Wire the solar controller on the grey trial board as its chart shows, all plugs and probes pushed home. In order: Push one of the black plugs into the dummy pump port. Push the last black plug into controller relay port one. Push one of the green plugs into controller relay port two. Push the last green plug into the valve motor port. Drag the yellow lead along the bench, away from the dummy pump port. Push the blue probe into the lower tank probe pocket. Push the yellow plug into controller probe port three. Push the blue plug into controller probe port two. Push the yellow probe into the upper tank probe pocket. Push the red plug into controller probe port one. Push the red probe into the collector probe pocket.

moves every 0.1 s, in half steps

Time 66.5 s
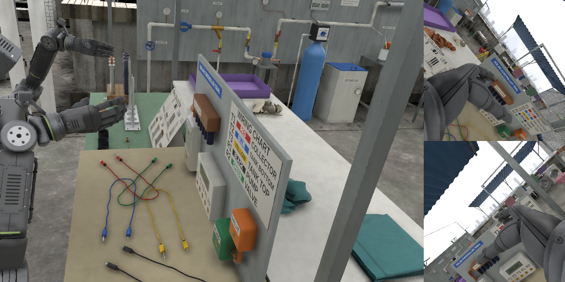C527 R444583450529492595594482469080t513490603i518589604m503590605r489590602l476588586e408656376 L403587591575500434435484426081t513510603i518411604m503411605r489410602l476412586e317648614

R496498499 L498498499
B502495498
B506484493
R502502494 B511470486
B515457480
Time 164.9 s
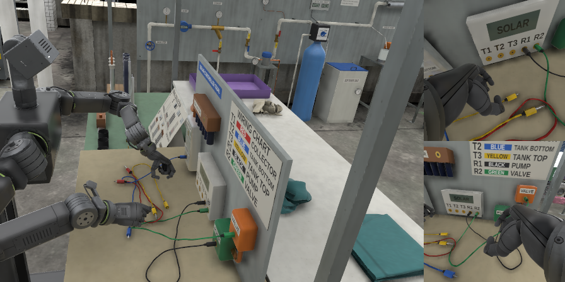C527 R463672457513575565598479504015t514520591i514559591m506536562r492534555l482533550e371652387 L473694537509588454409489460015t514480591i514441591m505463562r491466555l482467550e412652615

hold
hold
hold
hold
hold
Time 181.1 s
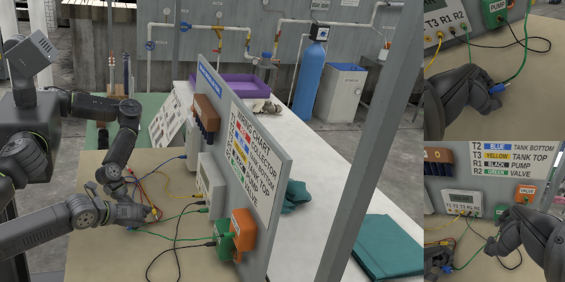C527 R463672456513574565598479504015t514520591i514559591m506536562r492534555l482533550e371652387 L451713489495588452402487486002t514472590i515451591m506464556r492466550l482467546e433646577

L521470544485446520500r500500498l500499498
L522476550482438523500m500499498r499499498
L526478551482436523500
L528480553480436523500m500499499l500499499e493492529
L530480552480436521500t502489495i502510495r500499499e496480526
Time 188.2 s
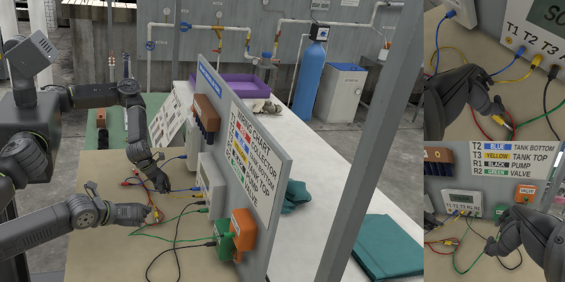C527 R463672456513574565598479504015t514520591i514559591m506536562r492534555l482533550e371652387 L478703523540574446466457416015t514480590i514441591m506463562r492466554l482467549e429630590

L479524478535558473500r500501501
L479522482535560473500l501500501
L480518488535560475500l501501501
L479516492535560475500e499508504
L478514498534560477500e495522519
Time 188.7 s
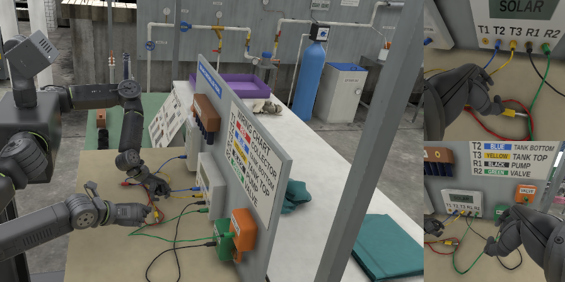C527 R463672456513574565598479504015t514520591i514559591m506536562r492534555l482533550e371653387 L474708520532581451428487432015t514480590i514441591m506463562r492467556l482467550e430630587

L475514502532560477500e490534533
L475512504532560477500e488528534
L478510500528552478500e496498511
L482508499521544483500e510430451
L489504502514528488500e513414433
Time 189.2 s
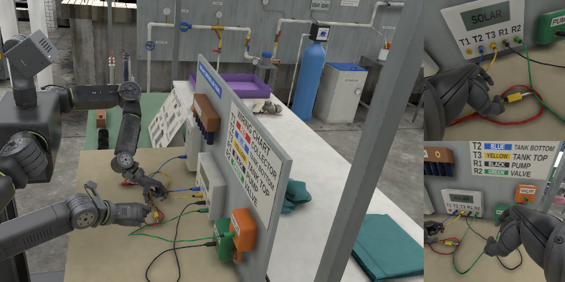C527 R463672457513575565598479504015t514520591i514559591m506536562r492534555l482533550e371652387 L470710520527586457407511465015t514480590i514441591m506463562r492467556l482467550e430631590

L495500505509514495500
hold
hold
hold
hold
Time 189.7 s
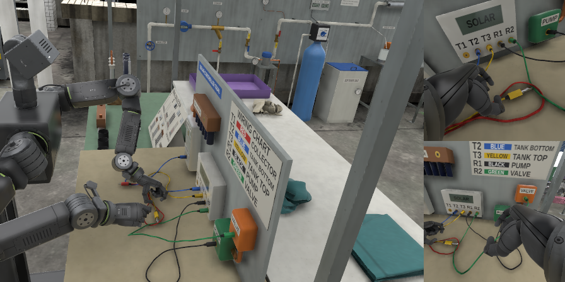C527 R463672456513575565598479504015t514520591i514559591m506536562r492534555l482533550e371653387 L469711520526588459405514471015t514480590i514441591m506463562r492467556l482467550e431623583

hold
L500506488500492498500e506522489
L502516476502484498500e512548480
L505528460503476496500e516576466
L506536454505472497500e518586456
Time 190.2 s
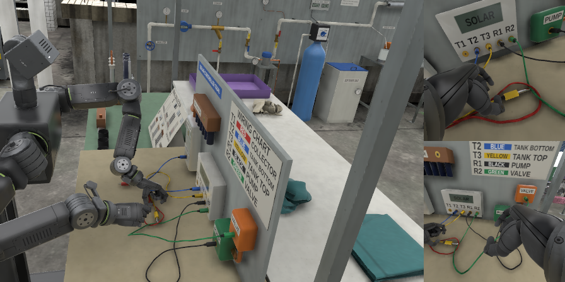C527 R463672456513575565598479504015t514520591i514559591m506536562r492534555l482533550e371653387 L470713517529588462408515465015t514480590i514441591m506463562r492467556l482467550e432629581

L504538462503478496500e511576459
L502536478502486498500
L499526492
L498518498
hold
